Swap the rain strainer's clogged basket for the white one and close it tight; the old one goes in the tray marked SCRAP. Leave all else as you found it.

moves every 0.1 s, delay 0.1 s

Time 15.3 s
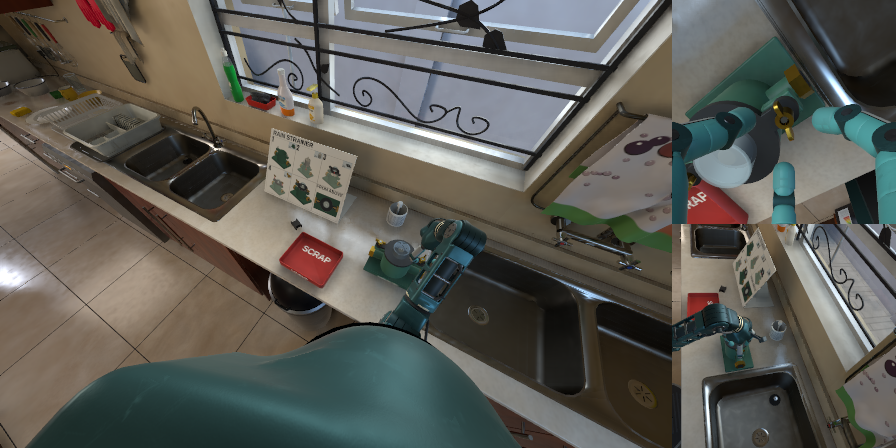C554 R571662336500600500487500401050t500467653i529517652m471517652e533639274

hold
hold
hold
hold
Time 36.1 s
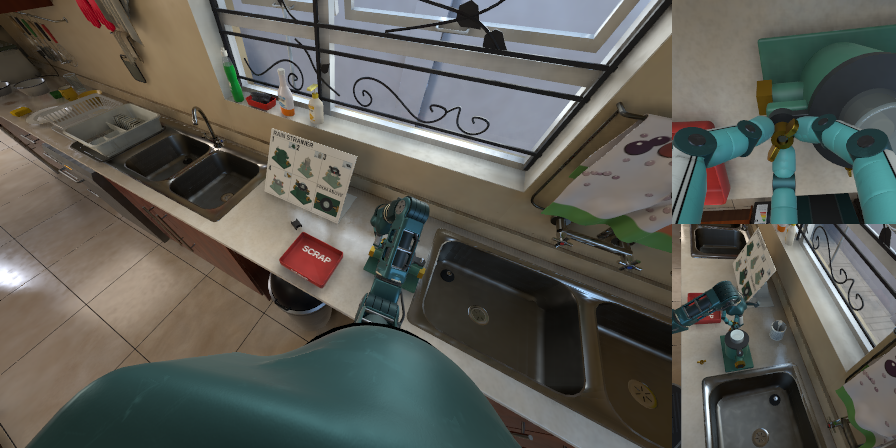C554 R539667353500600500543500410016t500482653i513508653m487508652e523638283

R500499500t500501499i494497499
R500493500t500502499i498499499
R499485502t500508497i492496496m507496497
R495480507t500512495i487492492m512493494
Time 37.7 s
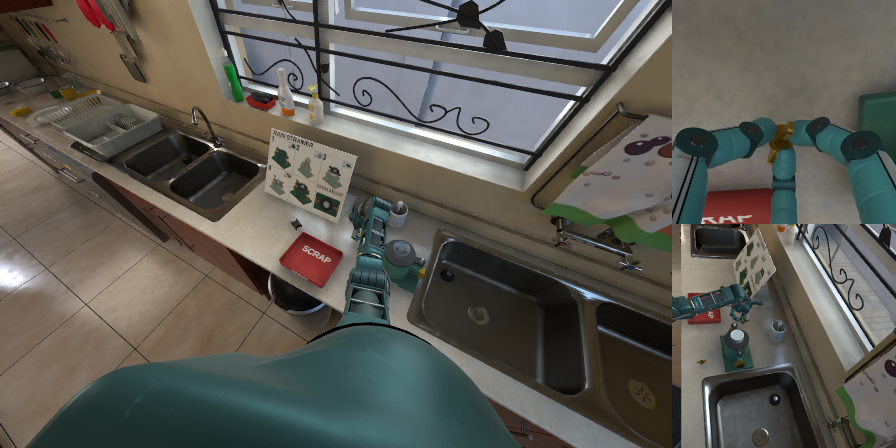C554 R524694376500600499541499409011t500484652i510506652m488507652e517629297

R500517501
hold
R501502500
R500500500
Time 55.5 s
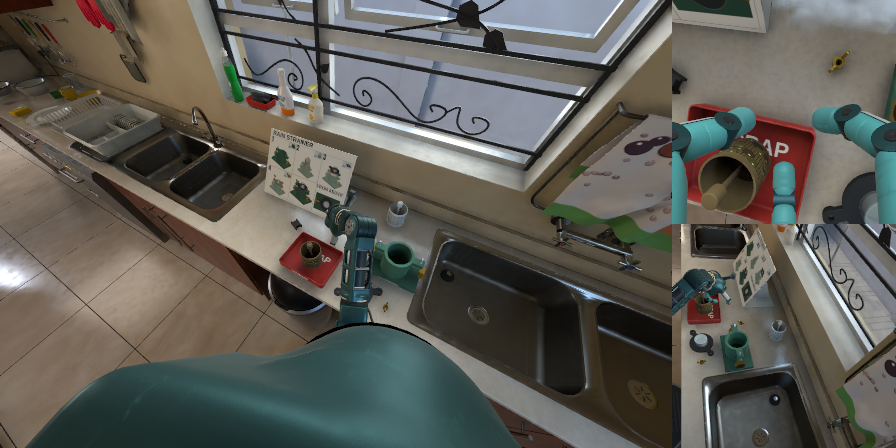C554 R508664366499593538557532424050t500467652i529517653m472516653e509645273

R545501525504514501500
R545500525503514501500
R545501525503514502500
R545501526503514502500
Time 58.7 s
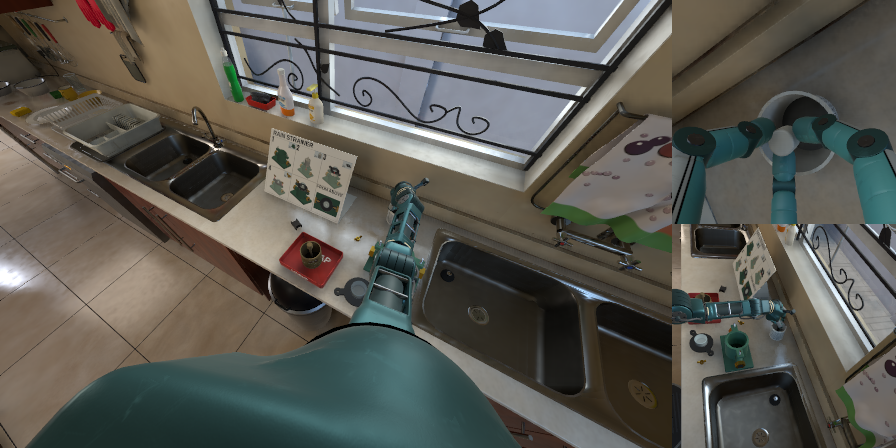C554 R567674403517588545502545411016t500483652i514508652m486508652e531619302

R500497500
R500487499
R499476495
R497468485499500500500
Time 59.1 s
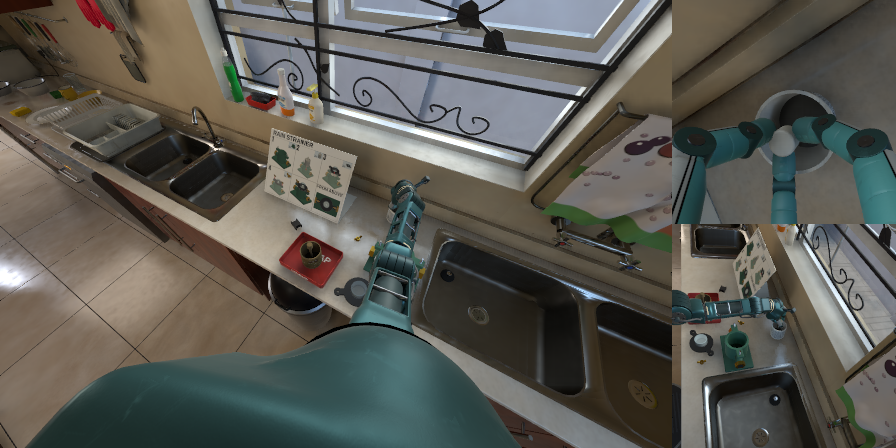C554 R566668401518588545503545411016t500484652i514508653m486508652e530621300

R495465473499501501500t500510495i484491491m515492491
R494465464499502501500t500512494i482490489m517491490
R493465460498502501500t500513493i480488487m519489488
R492466460498502501500t500514493i479488487m520489488
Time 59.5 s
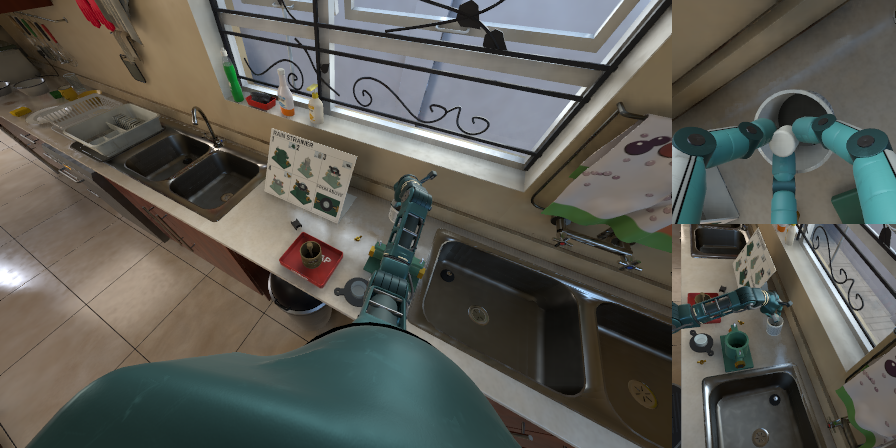C554 R564655389518588543500544410016t500484651i514508652m486508652e527631291

R492467460498502501500
R492469458497502501500
R492471457497502501500
R491477454497502501500
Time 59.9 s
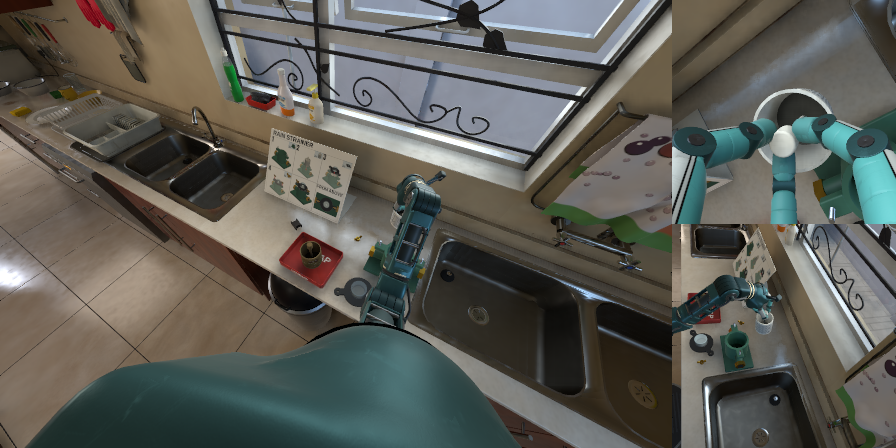C554 R560642371518589541497542409015t500485651i514508652m486508652e526636284

R491485451498502501500
R491498451498502501500
R491508455497501501500
R493511464
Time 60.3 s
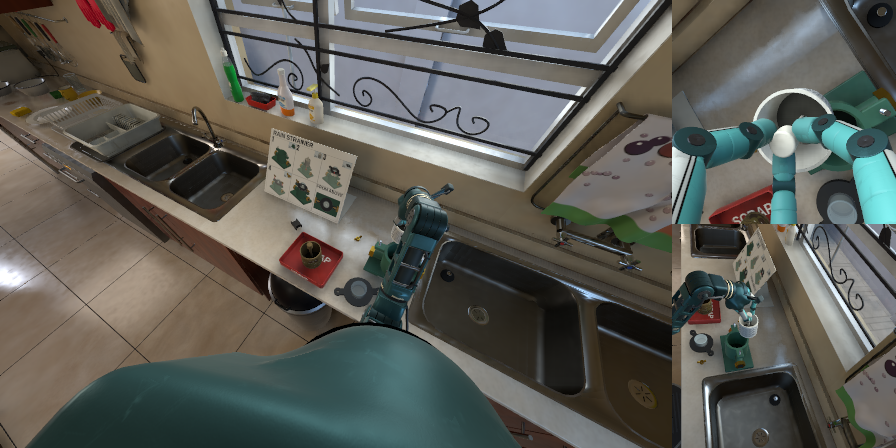C554 R556640349518591538494539408015t500485651i514508652m486508652e523642274

R495509474498501500500
R497506487
R499503496
Rt500513494m520490487
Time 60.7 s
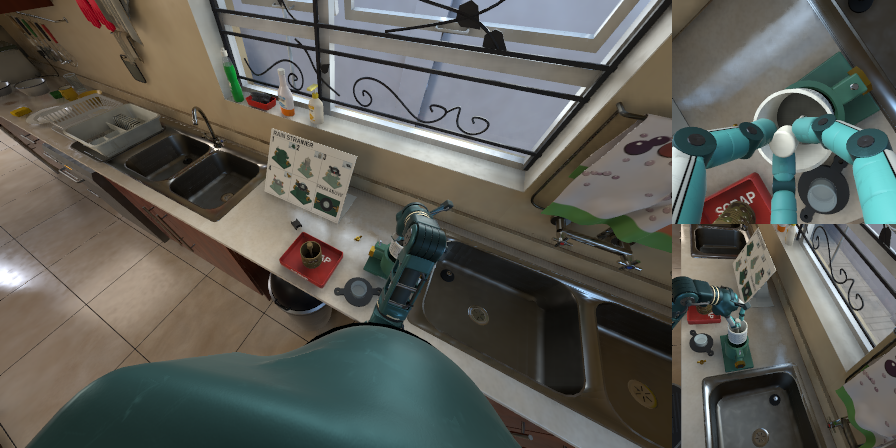C554 R555642344519591537493539408015t500485651i514508652m486508652e520645268

Rm520490487
R500501500m520490487
R500507500499500500500m520490488
R500514501498500500500m520490488
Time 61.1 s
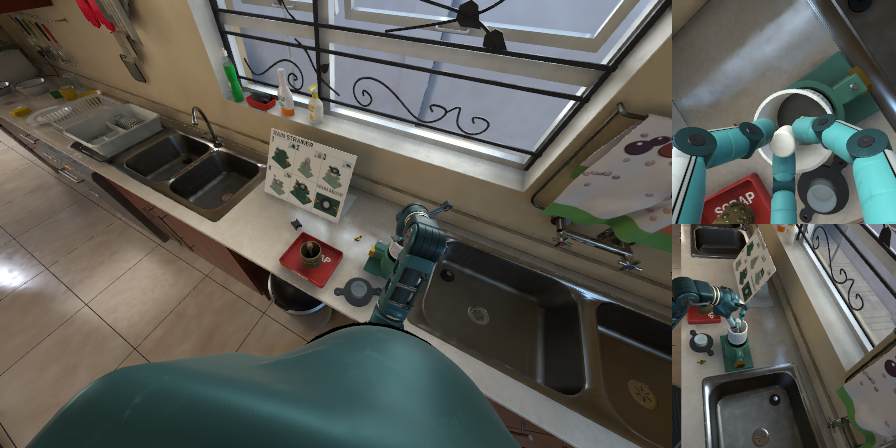C554 R555644344519592536493537408015t500485651i514508652m486508652e520645268

R499517501498500500500m520490488
R499518500m520490488
R500524500m520490488
R500532500m520490488
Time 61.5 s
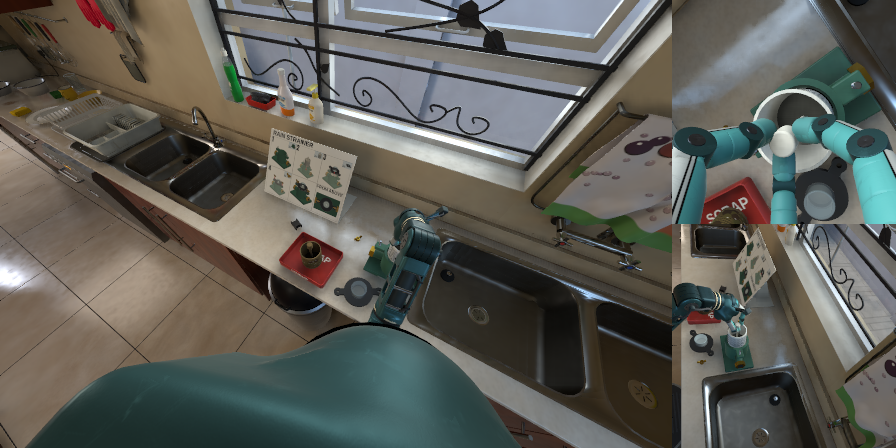C554 R555652344519592534493536407015t500485651i514508652m486508652e517647264

R500536500i479489487m520490488
R500536499i479489487m520490488
R500529499i479489487m521490488
R500521500i479489487m521490488
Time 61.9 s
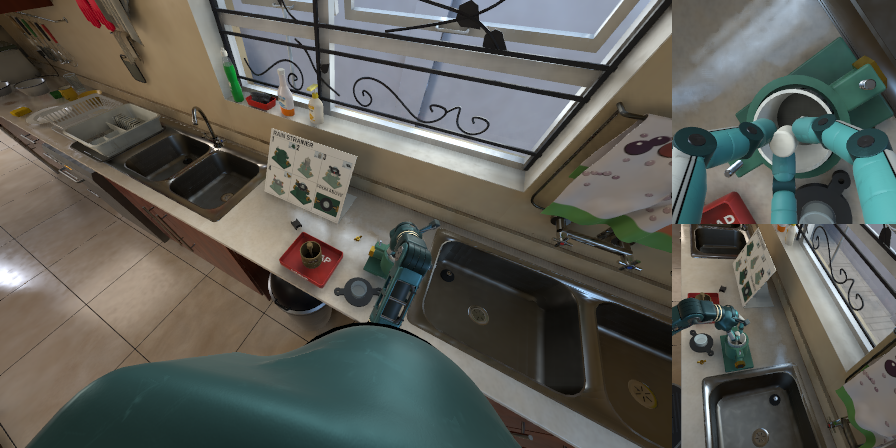C554 R555666344518592534493536407015t500485651i514508652m486508652e514649257

R500511500i479489487m521490488
Ri479489487m521490487
Ri479489487m521490487
Ri479489487m521491487
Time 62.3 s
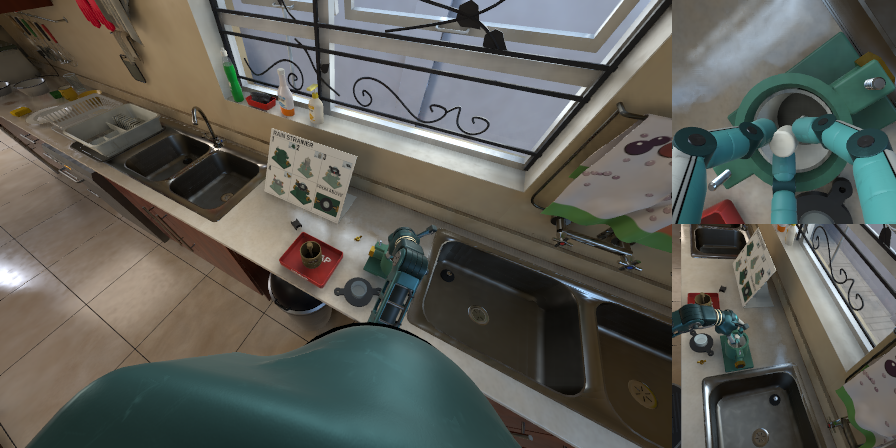C554 R555669344519592534493536407015t500485651i514508652m486508652e513650256

Ri479489487m521491487
Ri479489487m521491487
Rt500506497i489494494m511495494
R500500500t500501500i499500500m500500501
Rt500499500i501500500m499500500
R500501500t500499500i501501500m499501500
Rt500498499i501501499m499501499
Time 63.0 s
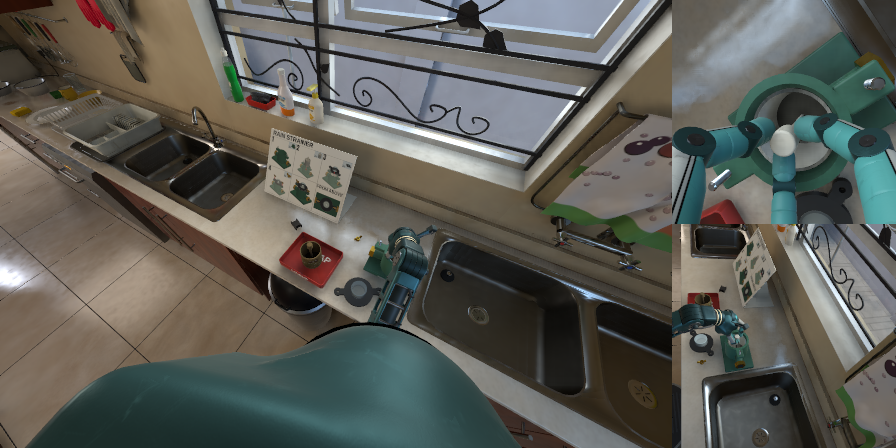C554 R555669344519592534493536407020t500483652i516509653m484509653e513650256

Rt500497499i502501499m498501499
Rt500491500i508505499m493504499
Rt500486501i512507500m488507500
R498493498t500482501i515509500m485509500
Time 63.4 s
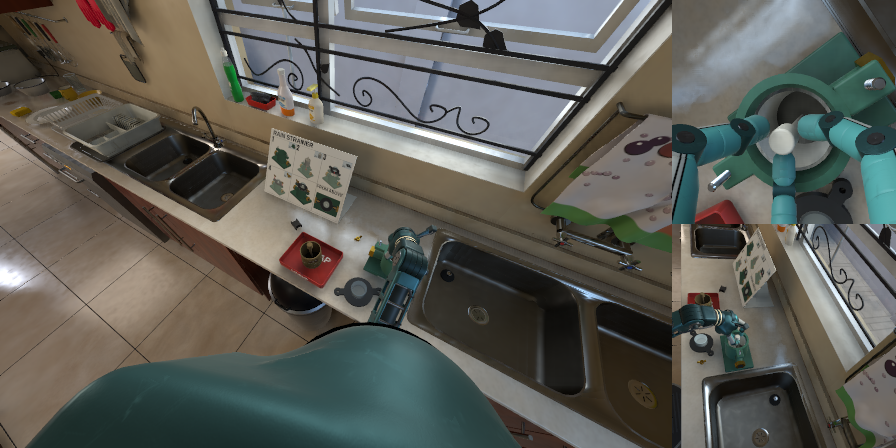C554 R555669344519592534493536407035t500474652i523513652m478513652e513650256

R496481493t500482501i516509501m484509501
R490475488499497500500t500483500i516509500m484509500
R481477483496494501500
R473488480493490501500
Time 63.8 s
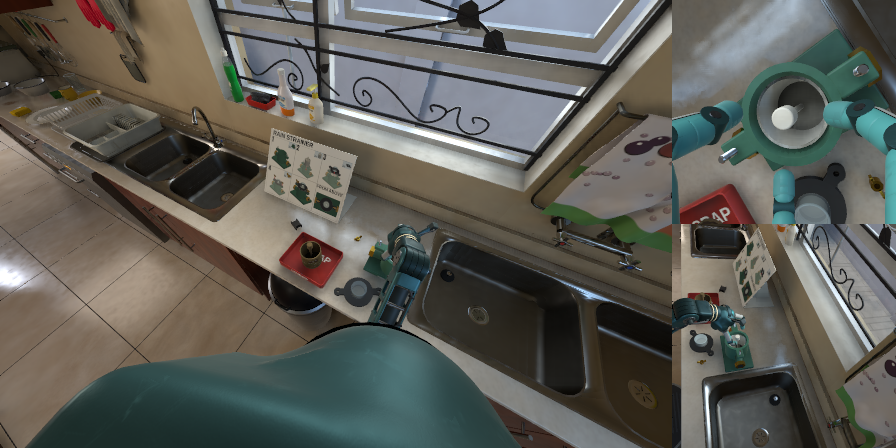C554 R551661339517593533497534406077t500452652i540523652m460523652e513650256

R470501481491487502500
R470513482489485502500
R470522483489484502500
R471528484489484502500
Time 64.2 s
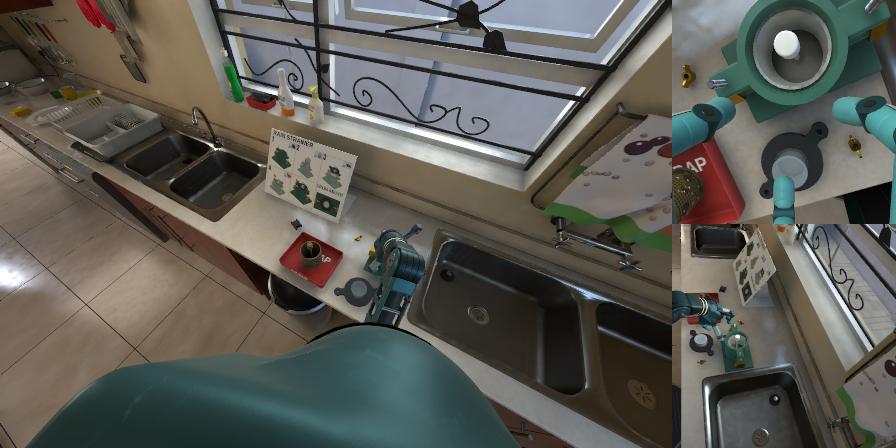C554 R536666331508597521519519404082t500451652i543525652m458525652e510650253

R472531484489484503500
R473531484489484503500
R473533484489484502500
R476530486490485502500
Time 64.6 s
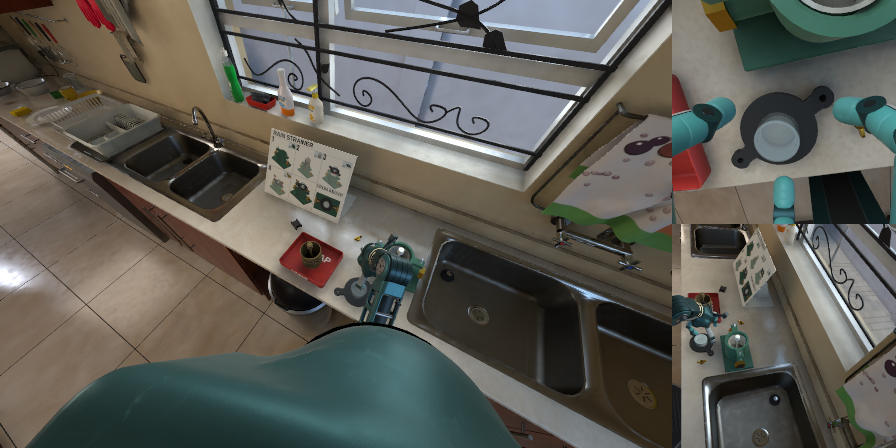C554 R526678325503600508538507408082t500451652i543525652m458525652e507651249

R480524489492488502500
R487516492495492502500
R494507496
hold
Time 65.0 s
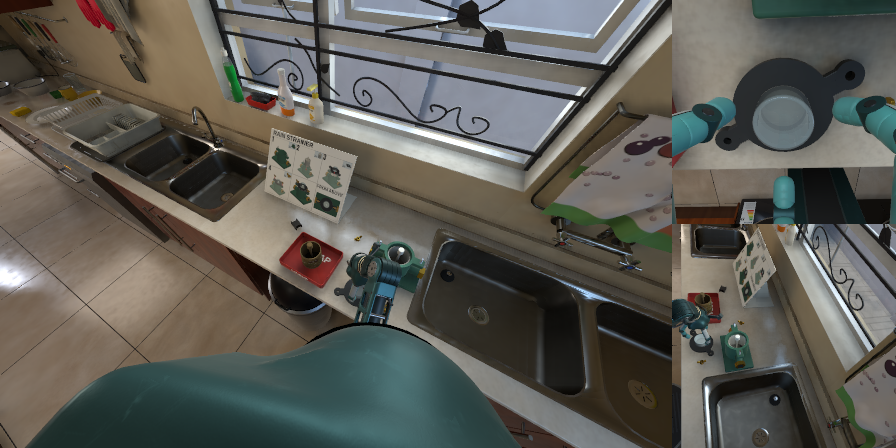C554 R520686321500600500549500413082t500451652i543525652m458525652e507651247

hold
hold
hold
R500509500t500503500i498499500m502499500
R500519500t500505500i496498500m504498500
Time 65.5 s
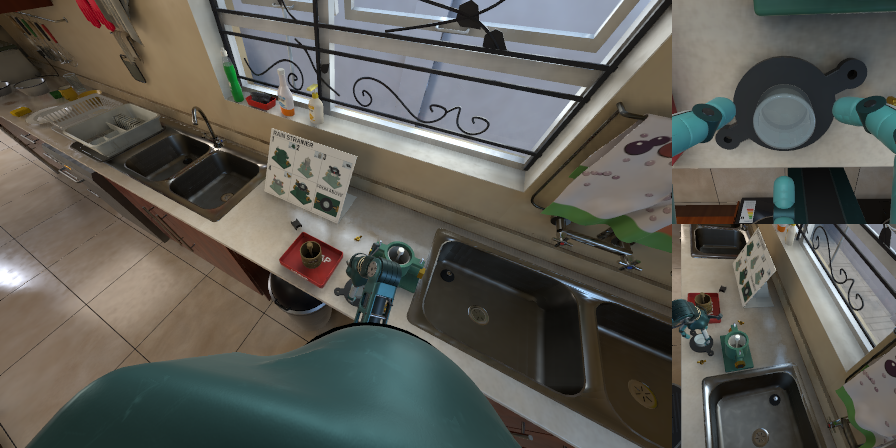C554 R520688321500600500549501413080t500452652i542524652m458524652e506651247

R500522500499500500500t500505500
R501519500t500505500i496498500m504498500
R501512500t500505500i496498500m504498500
Rt500505500i496498500m504498500
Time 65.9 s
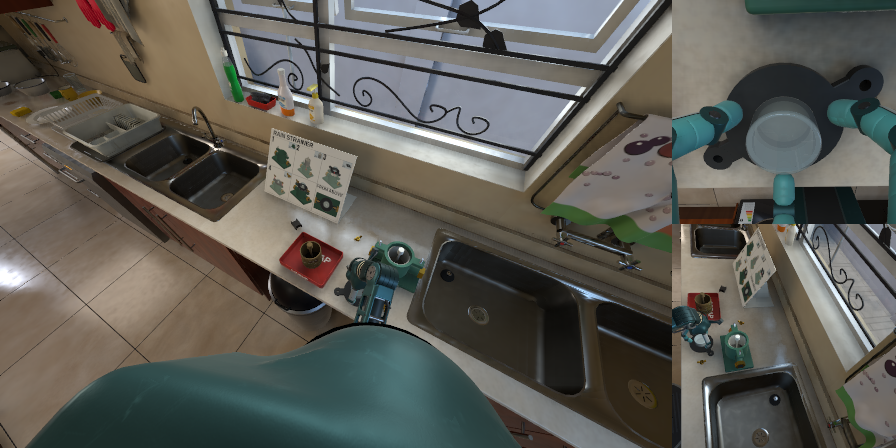C554 R520694321500600500549500413070t500458652i538522652m462522652e506651246

Rt500505500i496498500m504498500
Rt500505500i496498500m504498500
Rt500505500i496498500m504498500
Rt500505500i496498500m504498500
